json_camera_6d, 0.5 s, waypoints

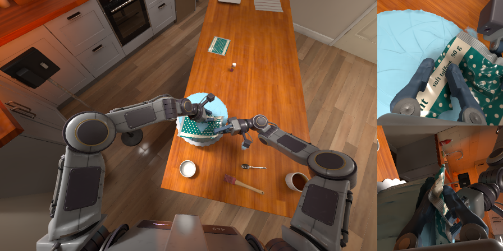R 121 27 543, -98 21 3, -11 -39 -92, 3. L 99 -43 586, 69 12 71, 20 91 -35, 17. Base. Camera 727, 0 -36 -93
{"right": {"position": [0.121, 0.027, 0.543], "rotation": [0.183, 0.898, -0.400, -0.114, -0.385, -0.916], "gripper": 0.003}, "left": {"position": [0.099, -0.043, 0.586], "rotation": [0.692, -0.390, -0.608, 0.203, 0.913, -0.355], "gripper": 0.017}, "base": [0.000, 0.000, 0.000]}

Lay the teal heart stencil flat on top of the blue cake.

{"right": {"position": [0.125, 0.037, 0.539], "rotation": [0.172, 0.859, -0.483, -0.123, -0.467, -0.875], "gripper": 0.006}, "left": {"position": [0.099, -0.043, 0.587], "rotation": [0.693, -0.390, -0.606, 0.203, 0.913, -0.355], "gripper": 0.017}, "base": [0.000, 0.000, 0.000]}
